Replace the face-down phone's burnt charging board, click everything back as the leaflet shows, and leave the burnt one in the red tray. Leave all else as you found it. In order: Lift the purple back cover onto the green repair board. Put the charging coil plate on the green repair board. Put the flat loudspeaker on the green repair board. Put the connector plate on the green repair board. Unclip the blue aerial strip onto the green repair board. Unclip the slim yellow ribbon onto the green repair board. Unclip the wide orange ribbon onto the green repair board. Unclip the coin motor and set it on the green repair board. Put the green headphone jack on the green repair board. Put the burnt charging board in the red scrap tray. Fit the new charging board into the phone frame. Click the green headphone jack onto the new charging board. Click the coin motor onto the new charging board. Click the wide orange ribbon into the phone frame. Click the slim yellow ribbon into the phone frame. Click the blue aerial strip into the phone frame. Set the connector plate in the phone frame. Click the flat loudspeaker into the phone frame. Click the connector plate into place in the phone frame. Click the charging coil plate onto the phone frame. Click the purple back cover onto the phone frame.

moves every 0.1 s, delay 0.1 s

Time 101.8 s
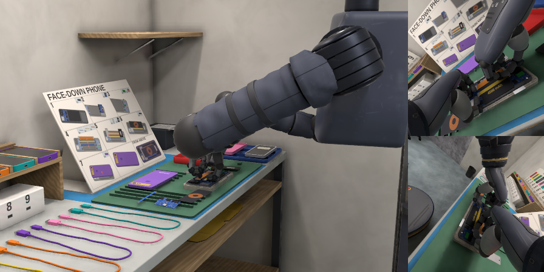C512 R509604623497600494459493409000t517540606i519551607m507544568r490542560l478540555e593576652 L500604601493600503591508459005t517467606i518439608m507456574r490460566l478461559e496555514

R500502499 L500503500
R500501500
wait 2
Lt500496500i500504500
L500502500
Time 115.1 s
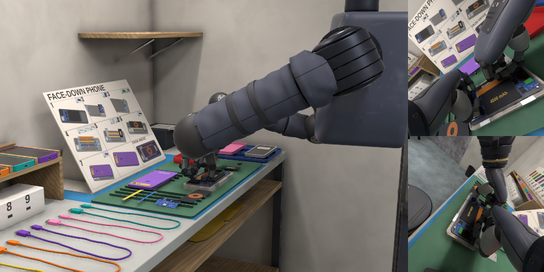C512 R504605625497600494459493409000t517539606i520551607m507544567r490542561l478541554e588577651 L495605604494600503591507459011t517471606i518435608m507456574r490459566l479461560e496555514

Rt501503499i501498499 L500502500
Ri501497499r500500499
Ri500497499m500500499r500500498l500500499 Lt501500501
Rt501505498i500495498 Lt500497501i500504500
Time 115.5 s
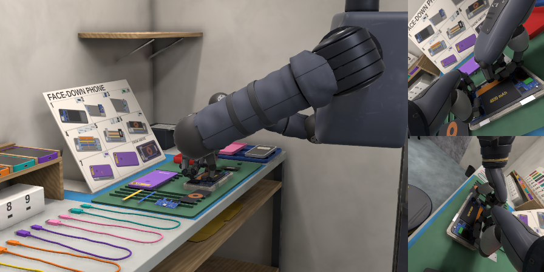C512 R504605625497600494459493409000t517540606i520551607m507544567r490542560l478541554e588577651 L495606604494600503591507459010t517471605i518435608m507456574r490459566l479461560e496555514

Rt502513493i502489493 Lt500496501i500505500
R500500500t503520487i504483487
Rt504523484i505481484m500500498r499501498l501501499 L499503500t501497500i501505500
Rt504522484m500500497l500501498 Lt501497500i500500499
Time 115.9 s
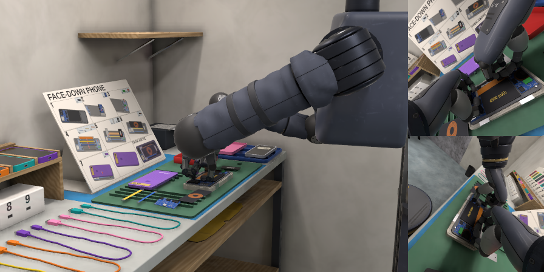C512 R504605625497600494459493409000t517541606i519550607m507544566r490542559l478541553e588577651 L495605604494600503591507459006t517468606i518439608m507456574r490459566l479461560e496555514

Ri505480484r500501498 Li500499500
Rm500501498 Lt500497501i500499500
Rr500501499 Lt500497501
Lt500497501
Lt501498499i501504498
Rt503518487i504484487m500501498r500501498l500501498 Lt501490494i502512493m500500498r500500497l500500498
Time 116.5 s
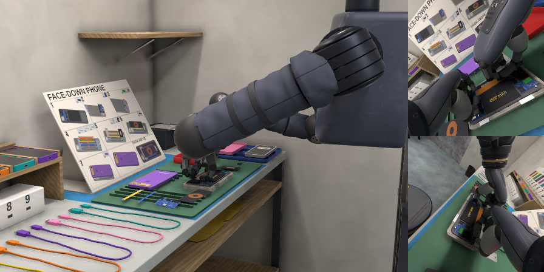C512 R504605625497600494459493409000t517541606i519550607m507545563r490543556l478542551e588577651 L495606603494600503591507459003t517465606i518439608m507456574r490459566l479461559e496555514

Rt502513491i503488491m500501497 Lt503482489i504520488m500500497l501500497
Rt502509494i502492494r500501498l500501498 Lt503478487i504521486m500500497r500500497
Rt501504496i501497497m500501498r500501498l500501498 Li505522486m500500497r500500497l501499497
Rt500499499i501500500m499500500l500500499 Lt504478486i505522485m500500497r500500497
Ri500501500m499498503r500499502l501499502 L499500500t503478486m500500497r500500497l500500498
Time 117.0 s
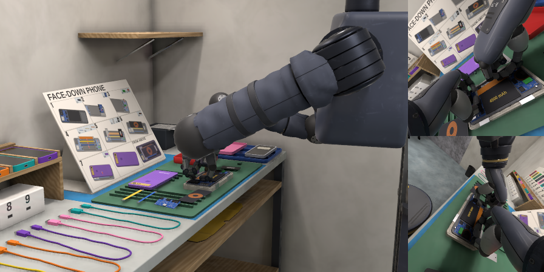C512 R504605625497600494459493409000t517540606i520551607m507547560r490544554l477543549e588577651 L495606604494600503591507459003t517465606i518439608m507456570r490460562l479460556e496555514

Rm500498505r500498504l501498504 L499499499m500500497r500500497l500500498
Rm500498506r500498505l501498504 L499497499
Rl501499503 L499496499t503481488i504518488m500500497r500499497l500499498
Rt502509495i502492495m500500503r500499503l501499503 L500496500m500500497l500499498
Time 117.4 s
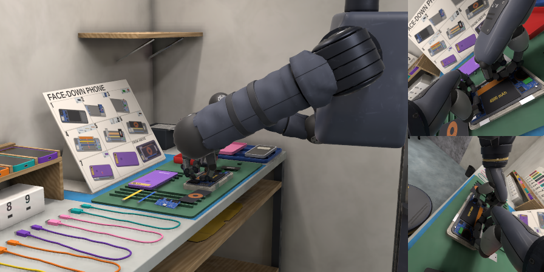C512 R504605625497600494459493409000t517539605i519552607m506544565r490542558l478541552e588577651 L495605604494600503591507459003t517465606i518440609m507456566r490460559l479460553e496554514

Rt503517489i504485489m500500501r500500501l501500501 L500497500t502485491i503514491m500500497r500499498l500499498
Rt504521485i505481485m500500499r500501499l500500499 L499497500t501489494i502510494m500499498r500499498
Rt504521485m500500497r500501497 L500497500l500499499
Rl500501498 L500497500r499499499
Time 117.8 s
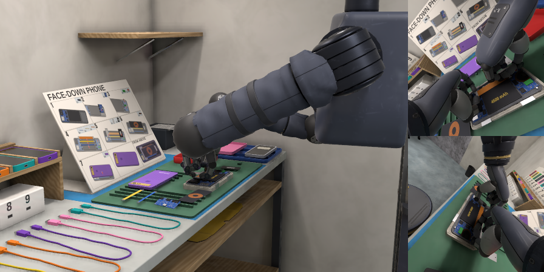C512 R504605625497600494459493409000t517541605i519551606m506544567r490542559l479541554e588577651 L495604603494600503591507459003t517466607i518440608m507456563r490458556l478459551e496554514

Rt504521485m500501498r499501498
Ri505481485l500501499 L500501500
Rt503518488i504484489m500501497r500501498l500501498 L500504500
Rt502513491i503488492r500501498 L500506500
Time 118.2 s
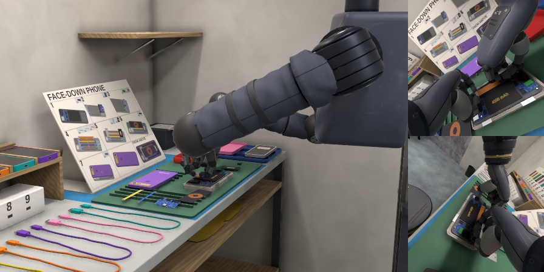C512 R504605625497600494459493409000t517541605i519551607m506545563r490543557l478542552e588577651 L495603603494600503591507459003t517466607i518440608m507455563r490458556l478458551e496554515

Rt502508494i502492495m500501497r500501498l500501498 L500505500
Rt501503497i501497498m500501497r500501498l500501498 L500503500
Rt500500499i500501500m500501499
Rt500500499m500499503r500499501l501499502
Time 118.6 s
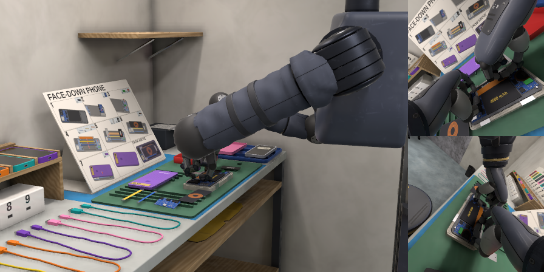C512 R504605625497600494459493409000t517540605i520550606m507546559r490544554l478543549e588577651 L495605604494600503591507459003t517466606i518440608m507455563r490458556l478458551e496555514

Ri500501501m500498506r500498504l501498504
Rm500498506r500498505l501498504 Lt501491495i502509495r500499500
Rm500499504l501499503 Lt501493496i501507496
Rm500500503r500500502 Lt501495497i501506497
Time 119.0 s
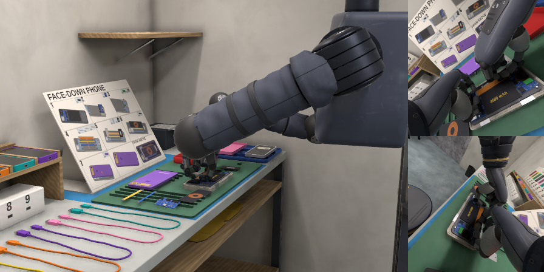C512 R504605625497600494459493409000t517539605i520551606m507544565r490542558l478541552e588577651 L495605604494600503591507459003t517466606i518440608m507455563r490458556l478458551e496555514

R500499500r500500501l500499502 Lt501496498i501504498
R500497500t501501500 Lt501497498l500500501
R500495500 Li501503498m500500502r500500501l501501501
R500493501t501503499i501497498 Lt500498499r500501502l501501502
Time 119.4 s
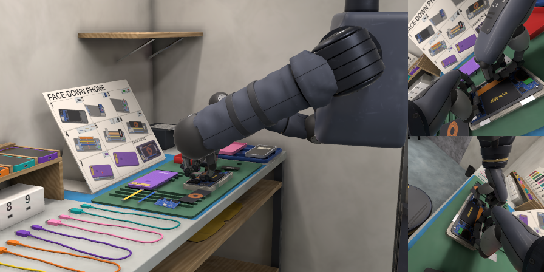C512 R504605625497600494459493409000t517539605i520552607m507544568r490542560l478540555e588577651 L495605604494600503591507459004t518466606i518440608m507455563r490457556l478458551e496555514

R502490505t501505498i501496498m500500498r500500499l500501498 L500499500i500502499m500501503r500501503l501501502
R505488510t500504498m500500497r500501498l501501498 L500497500m500501503l501501502
R507489515t500501500i499500500 L500494500r500500502l500501502
R508492517m499500500r499500500 L500493500e497494501
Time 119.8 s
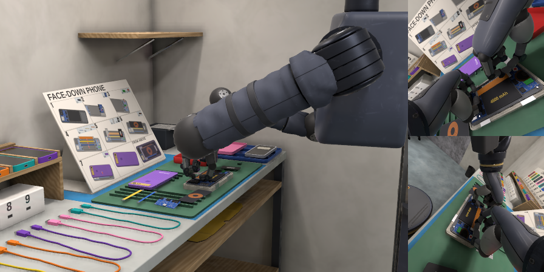C512 R505601627497600494459493409000t518540605i521551607m507544566r490542559l478541553e588575653 L495605604494600503591507459003t517466606i518440608m507456566r490458559l479459553e496555514

R505496511m500500502r500499501l500500501 L500492499
L500492499
Rm500500502r500499501 L500494500
Rr500500501l500500501
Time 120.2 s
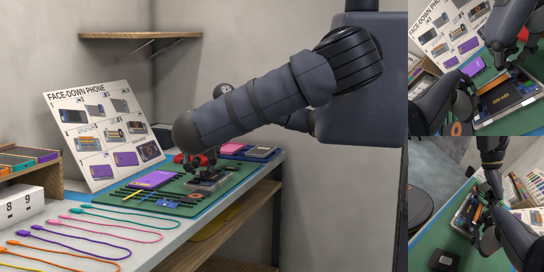C512 R507599632497600494459493409000t517540605i519552607m506544567r490542559l479541554e590573655 L495601603494600503591507459003t517466606i518440608m507456567r490458560l478460554e495553515

hold
Ri500498500
hold
Ri500498499
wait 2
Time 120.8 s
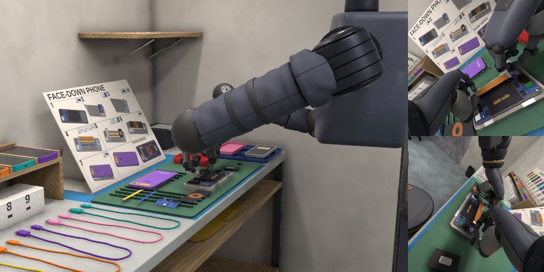C512 R507599632497600494459493409000t517540605i519551607m506544568r490542560l478541555e590573655 L495601604494600503591507459003t517466606i518440608m507456567r490458560l478460554e495553515

L500494499
L499488499
L493487496
L486491492
